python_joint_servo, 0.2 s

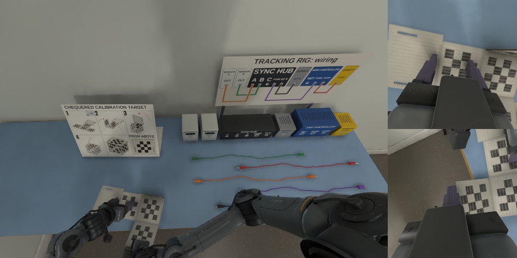R joints 17 3 -83 91 11 -63 31, 300 209 55, 41 41 -82, 70 -71 -1, 0. L joints 29 41 -58 91 -42 -30 56, 485 164 19, 33 -33 -89, -70 -71 0, 66. Torso joints 546. Base. Camera 214 -40 844, 41 -31 -86, -60 -80 0
right.servo_j([0.301, 0.044, -1.443, 1.591, 0.201, -1.101, 0.537])
right.gripper.move(0.000)
left.servo_j([0.499, 0.724, -1.005, 1.583, -0.729, -0.515, 0.986])
left.gripper.move(0.066)
torso.move(0.546)
base.move(0.000, 0.000, 0.000)

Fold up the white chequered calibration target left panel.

right.servo_j([0.298, 0.075, -1.385, 1.678, 0.161, -1.158, 0.517])
left.servo_j([0.498, 0.720, -1.009, 1.571, -0.726, -0.512, 0.978])
